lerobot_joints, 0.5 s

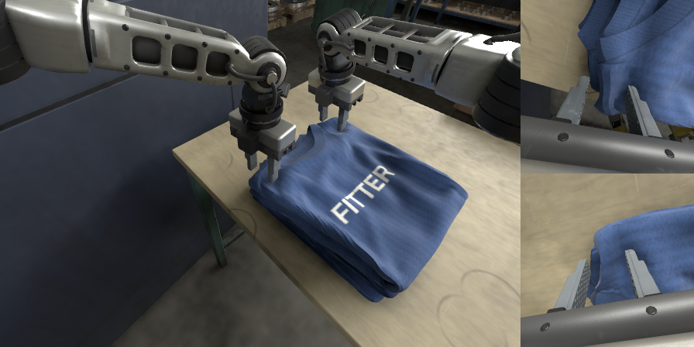R joints 87 15 -94 49 -101 85 85, 613 -176 890, 11 -18 -98, -76 -65 4, 44. L joints 101 9 -113 84 -74 70 29, 450 -4 891, -3 -2 -100, -65 -76 3, 43. Torso joints 386. Base. Head 0 49. Camera 118 0 1256, 66 0 -75, 0 -100 0
{"right_j1.pos": 87.1, "right_j2.pos": 15.4, "right_j3.pos": -94.4, "right_j4.pos": 49.2, "right_j5.pos": -100.9, "right_j6.pos": 85.1, "right_j7.pos": 84.6, "right_grip.pos": 40, "left_j1.pos": 101.2, "left_j2.pos": 9.0, "left_j3.pos": -112.6, "left_j4.pos": 83.5, "left_j5.pos": -74.1, "left_j6.pos": 70.4, "left_j7.pos": 28.7, "left_grip.pos": 39, "t1.pos": 385.7, "forward.pos": 0.0, "left.pos": 0.0, "turn_left.pos": 0.0, "pan.pos": 0.0, "tilt.pos": 48.7}

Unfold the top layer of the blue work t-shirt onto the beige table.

{"right_j1.pos": 86.9, "right_j2.pos": 15.2, "right_j3.pos": -94.5, "right_j4.pos": 48.8, "right_j5.pos": -100.9, "right_j6.pos": 84.9, "right_j7.pos": 84.4, "right_grip.pos": 36, "left_j1.pos": 101.0, "left_j2.pos": 9.0, "left_j3.pos": -112.7, "left_j4.pos": 83.5, "left_j5.pos": -74.2, "left_j6.pos": 70.3, "left_j7.pos": 28.7, "left_grip.pos": 34, "t1.pos": 385.7, "forward.pos": 0.0, "left.pos": 0.0, "turn_left.pos": 0.0, "pan.pos": 0.0, "tilt.pos": 48.7}
